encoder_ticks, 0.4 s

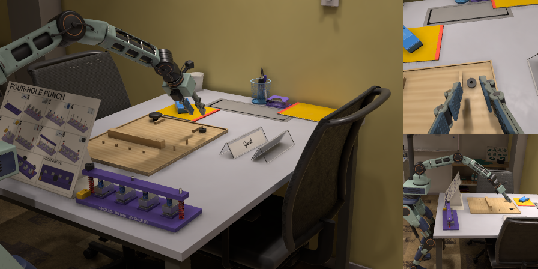R joints -2 68 -23 56 62 28 118, 865 -73 112, 65 7 -76, 21 -97 9, 36. Torso joints 338. Base. Camera -712 -1403 762, 72 60 -34, 63 -78 -2
2024,2821,1789,2680,2759,2364,3385,36,338,0,0,2048

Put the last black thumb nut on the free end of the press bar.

2040,2937,1781,2534,2783,2339,3500,36,338,0,0,2048
